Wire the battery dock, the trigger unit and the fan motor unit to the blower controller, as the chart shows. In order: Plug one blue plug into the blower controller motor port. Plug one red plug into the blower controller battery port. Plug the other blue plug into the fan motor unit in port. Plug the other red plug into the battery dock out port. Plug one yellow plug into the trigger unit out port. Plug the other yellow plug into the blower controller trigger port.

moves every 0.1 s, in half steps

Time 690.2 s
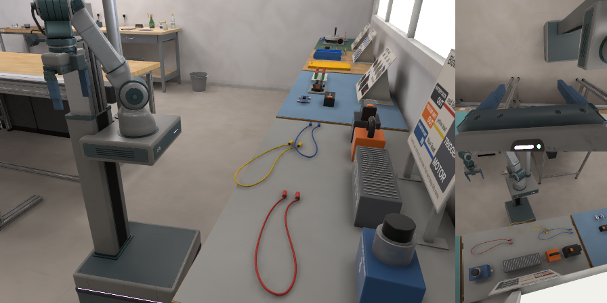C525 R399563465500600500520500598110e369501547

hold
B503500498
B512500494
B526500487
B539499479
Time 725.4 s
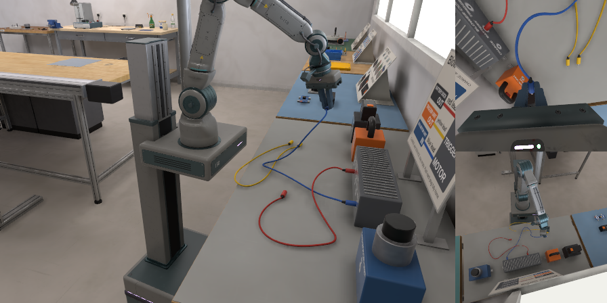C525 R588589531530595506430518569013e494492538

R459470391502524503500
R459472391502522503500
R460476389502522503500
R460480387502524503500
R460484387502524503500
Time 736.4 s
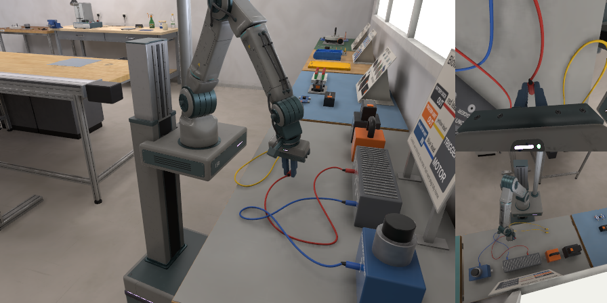C525 R550624480516596524417500556013e500502505

R559472596502530499500
R561482599502530499500
R561492599502530499500
R561496599502532499500
R561500599502532499500
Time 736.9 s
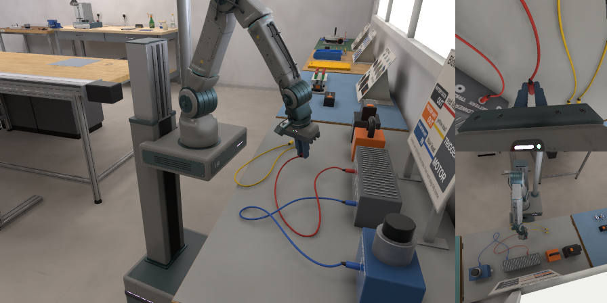C525 R565621505522596520435499576013e502497518

R563500601502532499500
R561500599502530499500
R561500599502530499500
R561500599500532497500
R561500599499532498500
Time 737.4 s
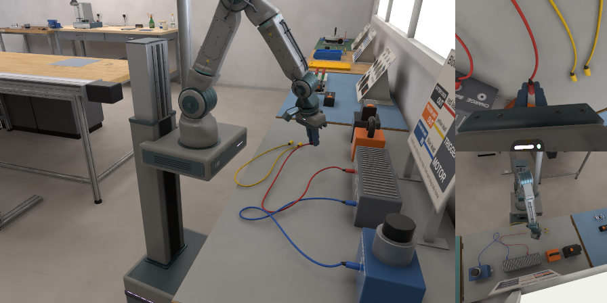C525 R580622530527595513458500591013e508497530

R561498599500532500500
R561498599502532499500
R560498600502532499500e535514584
R560500600502532499500e532518591
R561500602502532499500e530522595
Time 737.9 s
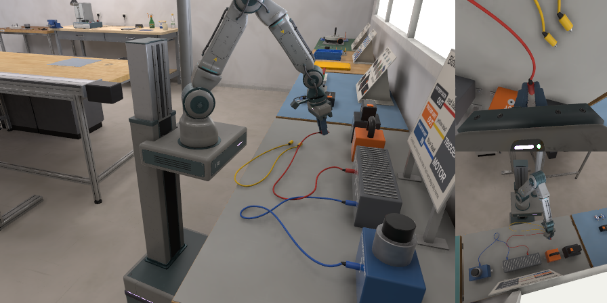C525 R595622554530595505484500599013e517500549

R560500600500532497500
R561500599500530497500
R561502599500530500500
R563506595500532500500
R565510591500532497500
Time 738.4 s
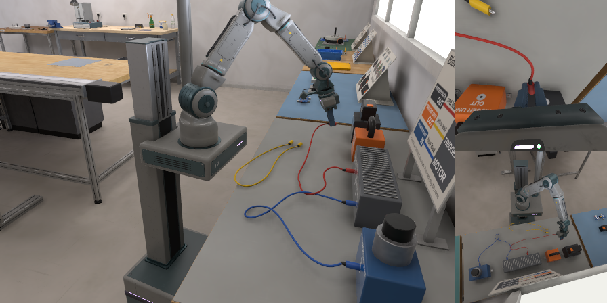C525 R611623578530595496511500599013e524510573

R564518580500532497500
R562522564502530499500
R549524538502524499500
R534522514502518499500
R516514498
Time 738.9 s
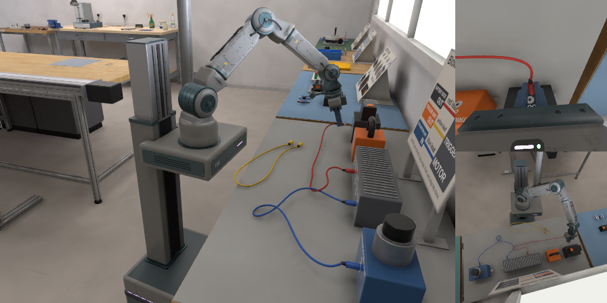C525 R623628589529595490531500595013e531523588

R506504498
hold
hold
R500500500
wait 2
R506500495500502500500
R511502489
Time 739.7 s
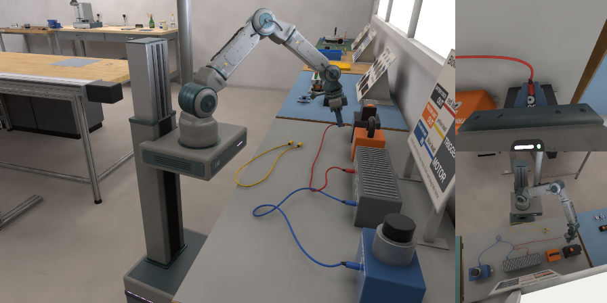C525 R623628589530595490531500595013e532524588

R516502485501502502500
R513502487
R513500490
R511500494
R512498496
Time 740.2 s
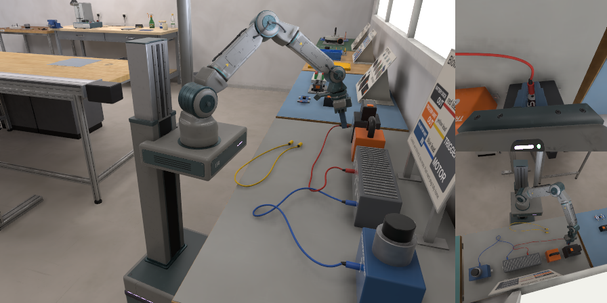C525 R626629586529595491532500595013e535526586

R514500495
R515500493
R518500494500500500500
R520500493
R522500493
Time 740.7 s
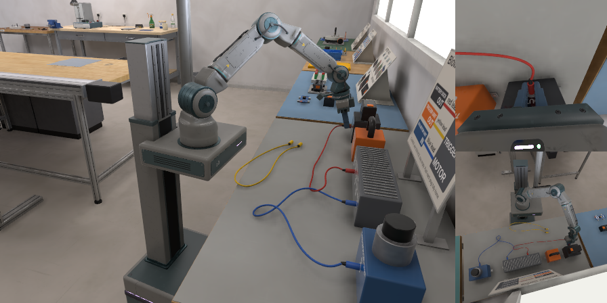C525 R629629586527596491532500595013e537528585

R524500492
R522500493
hold
hold
R512500496
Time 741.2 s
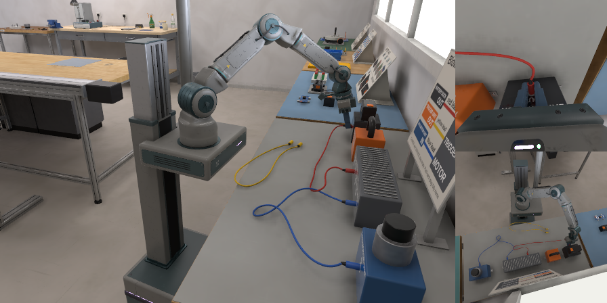C525 R630629585527596491532500595013e538529584

R506500498
R500500500
R496500501
hold
hold
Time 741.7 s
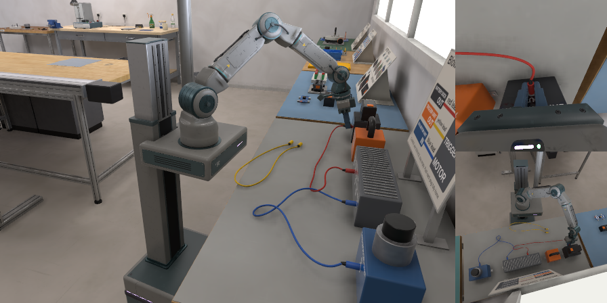C525 R630629585529595491532499595013e537527585

R497500500498502501515
hold
R497500502
hold
R497498500
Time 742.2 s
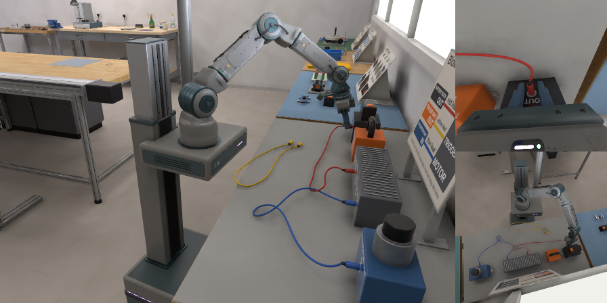C525 R629629585528595490532500595028e537528585

R494490499
R488480497500498500500
R471472492500492500500
R458472485500486500500
R446478479500474500500
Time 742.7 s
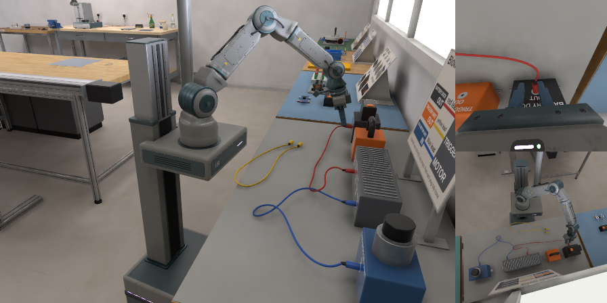C525 R623624584529595492526500597028e533522583

R442486474501464502500
R439494474501458502500
R438498472500458500500
R438504472498458501500
R440506471498458501500
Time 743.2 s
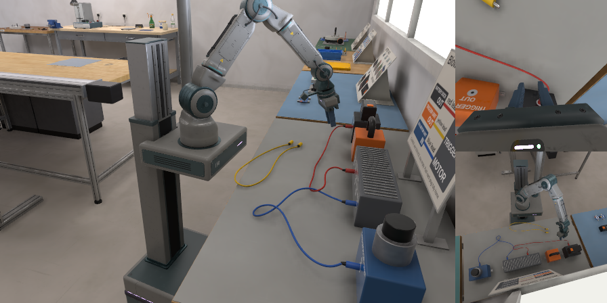C525 R608623577530595503490500600028e525509569

R441508470498458501500
R440510471500458500500
R440512471501458502500
R440512471500458503500e485482441
R441514470498458501500e484486444
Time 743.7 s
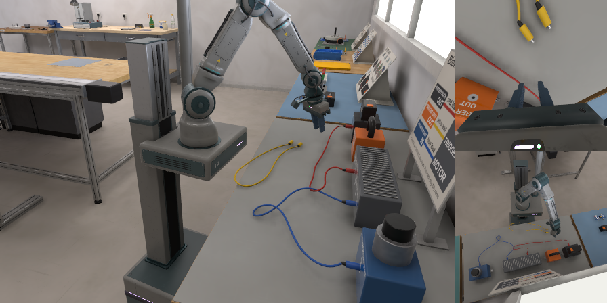C525 R593625570526596513455500589028e521503553

R440514471500458500500e486488443
R440514468500458500500e488490439
R440512468500458503500e486492440
R444514473498458501500e489496443
R450514475500460500500e491498452
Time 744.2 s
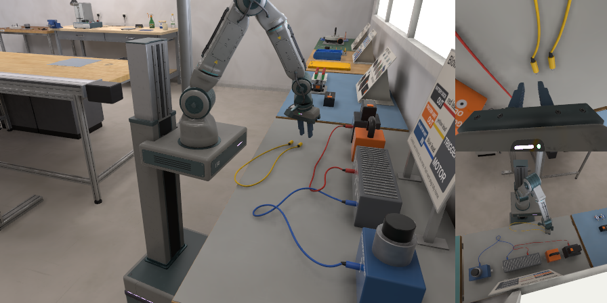C525 R580628563521596521429500570028e517500539

R463510481500466500500e493500462
R475506487501476502500
R488502494500486503500
hold
hold
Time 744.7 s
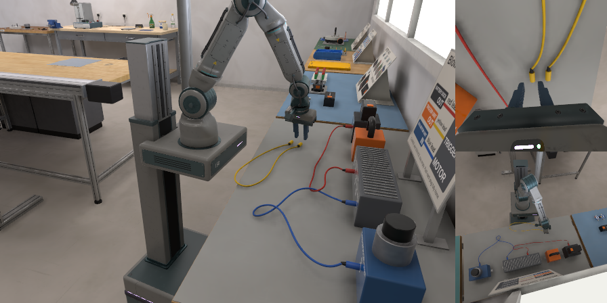C525 R574629560516596524417500556028e516500533

hold
hold
R496520501
R494538502500498497500
R494546502
R498538501
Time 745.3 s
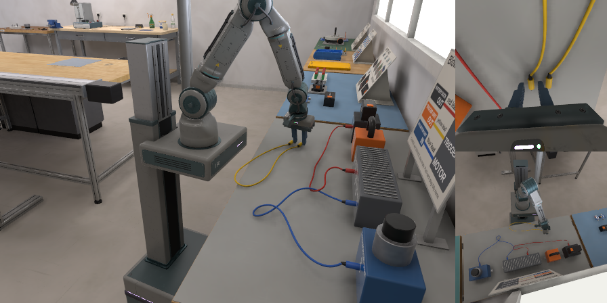C525 R573636561517595525416500555028e521503531

R500524500
R500512500
hold
hold
R500500500500500500472
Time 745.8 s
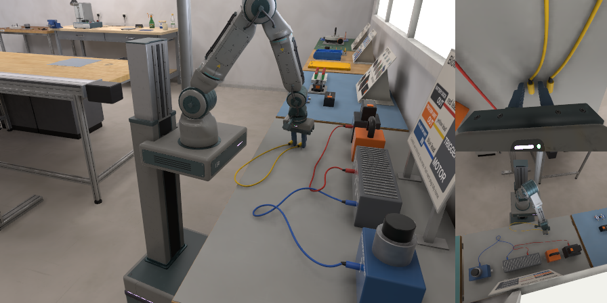C525 R573638561517595525416501555028e524505530

hold
hold
hold
hold
hold
R500492500
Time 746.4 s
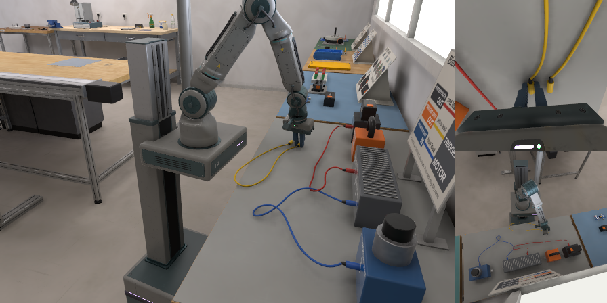C525 R573638561517595525416501555013e524505530

R500482500500502500500
R503466498500510500500
R508456497500520500500
R514450495501530502500
R518452491501536502500
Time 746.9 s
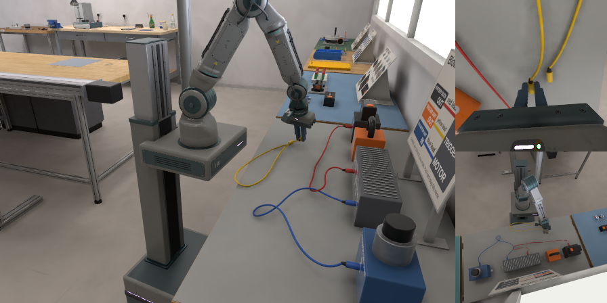C525 R574632560519595523422501562013e517500534

R527456486500540500500
R533462484500542500500
R541470481500542500500
R546480477500542500500
R549490475500542500500
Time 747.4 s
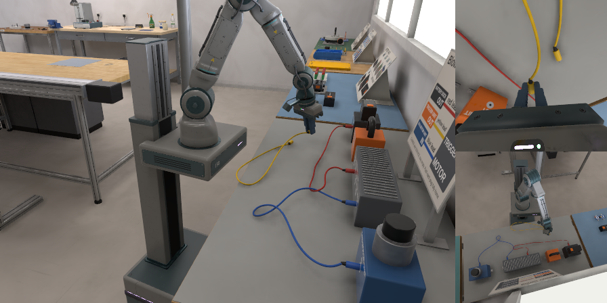C525 R582622556525596515448500585013e512498542

R549496475500542500500
R549502475500542500500
R550504477499540498500
R549506478499540498500
R549508478500542500500
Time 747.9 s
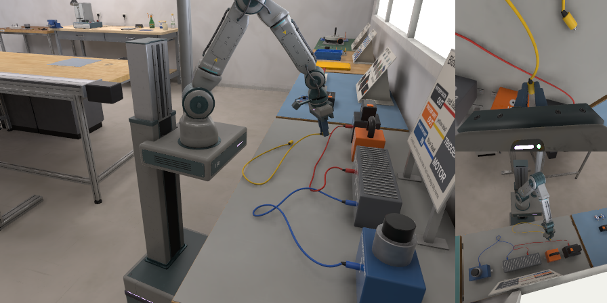C525 R596622550529596504485500599013e519501549

R546512477500542500500
R544516479502542499500
R538520481500542497500
R533522484499540498500
R524518489500532500500
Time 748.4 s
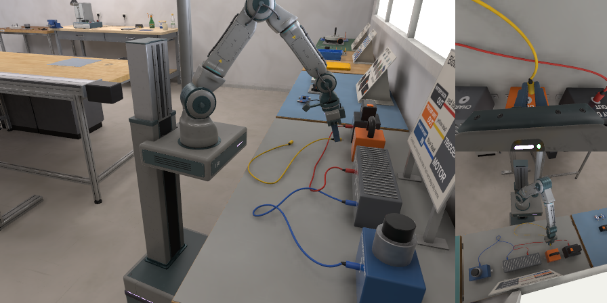C525 R606627545529596494521500598013e528508557

R515512493500524500500
R506506495
hold
hold
hold
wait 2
